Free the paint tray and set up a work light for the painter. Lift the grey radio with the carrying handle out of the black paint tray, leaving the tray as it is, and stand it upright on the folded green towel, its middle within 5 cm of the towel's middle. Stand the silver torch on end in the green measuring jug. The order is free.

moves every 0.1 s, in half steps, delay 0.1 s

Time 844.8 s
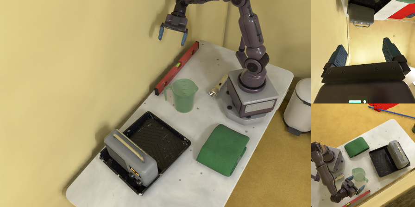C551 R499710507469558425595515472094e567652499

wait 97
R494502480507498505460
R485504459512496512460
R476506439519496517460
R472506429522496520461
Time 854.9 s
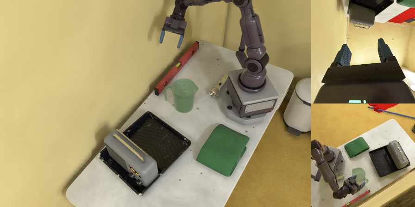C551 R496711500466562429594525476053e569650495

R471508417525492522500
R469510412527492523500
R466512407530492522500
R465514406530490522500
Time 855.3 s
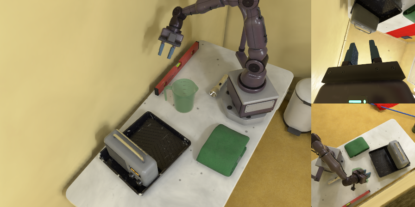C551 R489713481459569440590543488032e573648487

R465514406530490522500
R465516404531488520500
R464518403533488519500
R464522403532488516500
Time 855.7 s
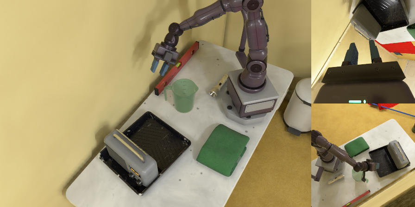C551 R481717460453575454582556508032e572648483

R464524402533488514500
R464528402534486513500
R464532402532486512500
R465536404531486509500
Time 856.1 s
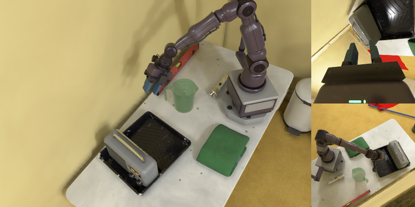C551 R473723439450580468575559530032e562651475

R465538404531484505500
R465540406531484503500
R465542410531486503500
R465542415530486502500
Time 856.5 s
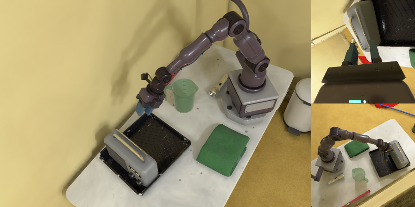C551 R466731419451585481568551552032e552660458

R465542426523488501500
R468538438520490500500
R472534453513492499500
R478526466509494500500
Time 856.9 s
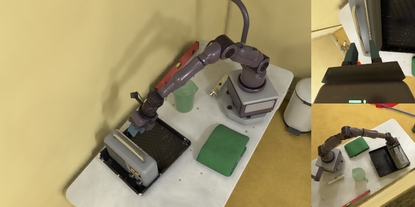C551 R459739405452587490564543564032e544673446

R486516483
hold
R499500502500500500500
hold
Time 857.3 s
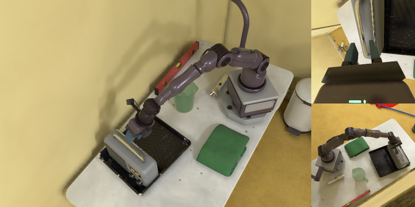C551 R457741403452587491563541566032e542676444

hold
hold
hold
hold
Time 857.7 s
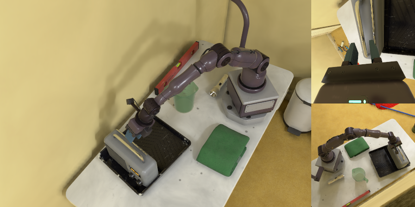C551 R457741403452587491563541566032e542676444

hold
hold
hold
hold
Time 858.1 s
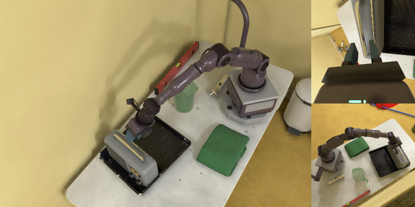C551 R457741403452587491563541566032e542676444

hold
hold
hold
hold
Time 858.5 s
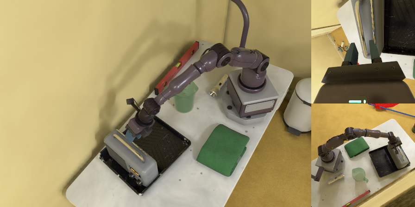C551 R457741403452587491563541566032e542676444

hold
hold
hold
hold
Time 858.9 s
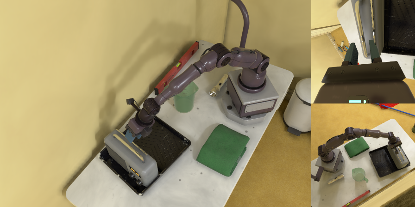C551 R457741403452587491563541566032e542676444

hold
hold
hold
hold
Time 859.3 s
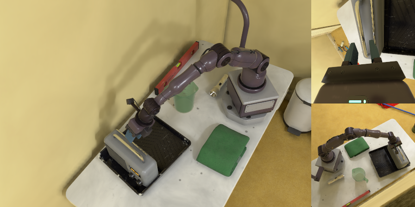C551 R457741403452587491563541566032e542676444

hold
hold
hold
hold
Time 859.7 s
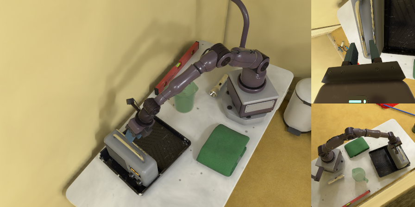C551 R457741403452587491563541566032e542676444

hold
hold
hold
hold
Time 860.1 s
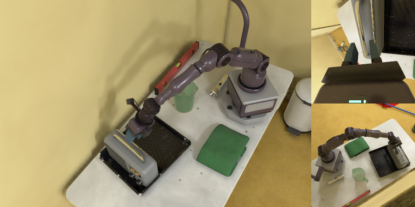C551 R457741403452587491563541566032e542676444

hold
hold
hold
hold
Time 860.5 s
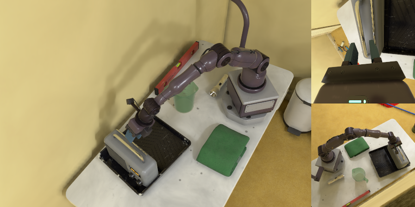C551 R457741403452587491563541566032e542676444

R490516498
R480532496
R476544494
R475546493
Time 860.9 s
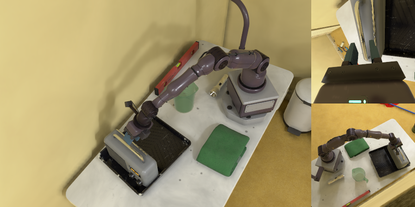C551 R454747402452588491563541566032e539681443

R476542494
R480534496
R486524496
R493516497
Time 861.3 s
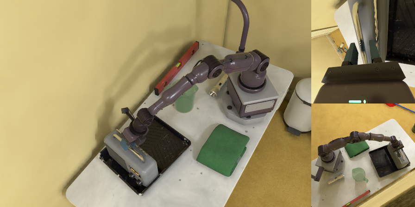C551 R450754401452587491563541566032e535689442

R496508498
hold
hold
hold
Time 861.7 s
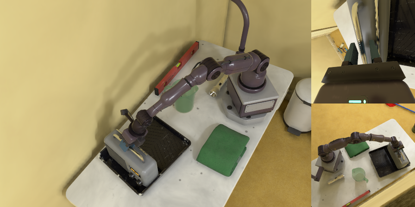C551 R449755401452587491563541566032e534690441

R500500500500500500468
hold
hold
hold
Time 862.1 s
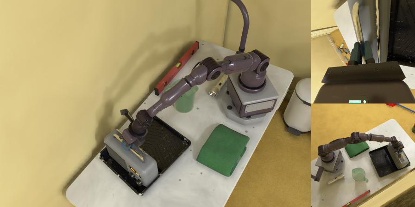C551 R449755401452587491563541566012e534690441

R500500500
R503496497502502501500
R504490495507502505500
R505480493506500507500
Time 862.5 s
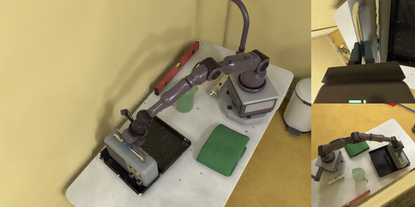C551 R450755401452587492563541566012e535690441

R502472496
R498460499
R498444499501500503500
R501426498
